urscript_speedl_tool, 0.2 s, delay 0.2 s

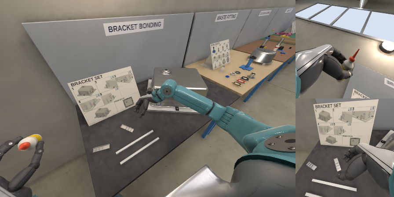R -52 453 384, -48 73 -48, -41 29 86, 48, tips 15 15 124, 21 78 126, 4 77 125. L -334 291 133, 2 -18 98, 76 65 10, 30, tips 15 -23 124, 21 -67 126, 4 -68 125. Base. Head -28 42. Camera 1400, 0 67 74, 100 0 0

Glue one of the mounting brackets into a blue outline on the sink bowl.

speedl(in_tool([0.020, 0.068, 0.111, -0.34, -0.57, 0.85]), a=5) # right
rq_move(132) # right
set_thumb([0.000, 0.000, 0.000]) # right
set_index([0.000, 0.000, 0.000]) # right
set_middle([0.000, 0.000, 0.000]) # right
speedl(in_tool([0.000, 0.000, 0.000, 0.00, 0.00, 0.00]), a=5) # left
rq_move(215) # left
set_thumb([0.000, 0.000, 0.000]) # left
set_index([0.000, 0.000, 0.000]) # left
set_middle([0.000, 0.000, 0.000]) # left
set_base([0.000, 0.000, 0.00])
set_head([0.00, 0.00])
